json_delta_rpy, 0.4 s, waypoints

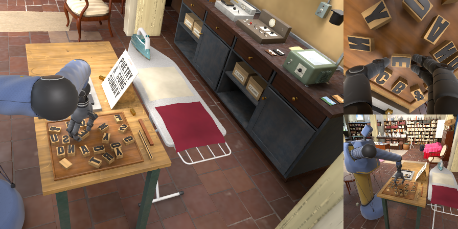R 646 -173 896, 0 0 -100, -80 -59 0, 57, tips 0 -40 177, 15 39 178, -15 39 178. Base. Camera 507 -1172 1917, 40 65 -64, 91 -38 18

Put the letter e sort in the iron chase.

{"arm": {"position": {"x": -0.1, "y": 0.5, "z": -2.7}, "rotation": {"roll": 0.1, "pitch": -0.1, "yaw": 0.0}, "grip": 0.30, "thumb": {"thumb_x": 0.0, "thumb_y": 8.0, "thumb_z": 0.0}, "index": {"index_x": 0.0, "index_y": -9.0, "index_z": 0.0}, "middle": {"middle_x": 0.0, "middle_y": -8.0, "middle_z": 0.0}}}
